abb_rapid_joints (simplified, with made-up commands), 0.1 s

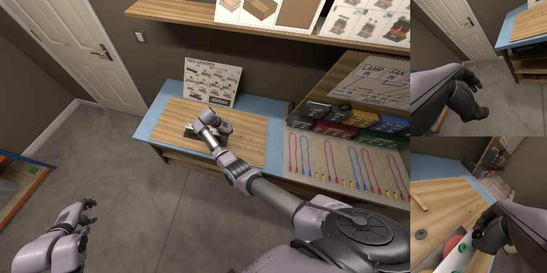R joints 35 -3 52 -35 -105 118, 534 -345 123, 0 0 -100, -49 -87 0, 18, tips 11 28 124, 22 60 125, 5 63 126, -12 42 57, -27 39 52. L joints -9 36 122 26 -72 19, 441 389 207, 0 0 -100, -100 0 0, 44, tips 15 -18 124, 23 -76 126, 5 -76 125, -13 -76 122, -34 -77 109. Torso joints 797. Base. Head -29 62. Camera 216 -32 871, 41 -23 -88, -49 -87 0
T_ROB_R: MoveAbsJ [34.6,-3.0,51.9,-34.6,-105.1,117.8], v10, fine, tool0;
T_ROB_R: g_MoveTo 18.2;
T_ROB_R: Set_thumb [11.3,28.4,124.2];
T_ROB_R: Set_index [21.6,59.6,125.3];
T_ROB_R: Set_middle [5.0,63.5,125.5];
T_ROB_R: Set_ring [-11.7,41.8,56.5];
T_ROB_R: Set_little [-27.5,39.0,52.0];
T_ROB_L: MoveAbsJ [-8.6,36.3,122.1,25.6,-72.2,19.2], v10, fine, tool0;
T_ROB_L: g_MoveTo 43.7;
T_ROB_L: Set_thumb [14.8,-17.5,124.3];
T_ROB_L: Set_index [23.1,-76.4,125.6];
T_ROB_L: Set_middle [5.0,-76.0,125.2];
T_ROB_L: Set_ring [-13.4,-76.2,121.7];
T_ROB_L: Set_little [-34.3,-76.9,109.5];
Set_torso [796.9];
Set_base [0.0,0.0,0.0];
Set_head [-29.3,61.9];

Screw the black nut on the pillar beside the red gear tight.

T_ROB_R: MoveAbsJ [34.4,-3.1,52.3,-34.6,-105.4,117.6], v20, fine, tool0;
T_ROB_R: g_MoveTo 18.7;
T_ROB_R: Set_thumb [11.5,28.4,123.9];
T_ROB_R: Set_index [21.5,59.4,124.8];
T_ROB_R: Set_middle [5.0,64.7,125.3];
T_ROB_R: Set_ring [-11.7,40.8,57.3];
T_ROB_R: Set_little [-27.5,38.1,53.0];
T_ROB_L: MoveAbsJ [-8.7,36.4,122.1,25.7,-72.1,19.3], v10, fine, tool0;
T_ROB_L: g_MoveTo 43.9;
T_ROB_L: Set_thumb [14.4,-16.9,124.1];
T_ROB_L: Set_index [23.5,-76.4,125.7];
T_ROB_L: Set_ring [-13.6,-76.0,121.7];
T_ROB_L: Set_little [-34.7,-76.6,109.5];
Set_head [-29.2,61.8];
